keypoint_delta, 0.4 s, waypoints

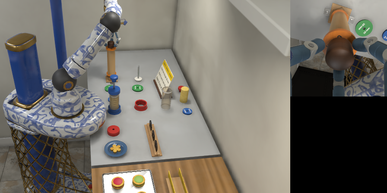R -159 913 1784, -1 100 0, -6 0 -100, 45, tips 0 -30 146, 27 15 146, -27 16 146. Base. Camera 1165, 3 59 81, 100 -4 0

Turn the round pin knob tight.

R499500501505501487500501510t500507500i494497500m505497500 B500500500
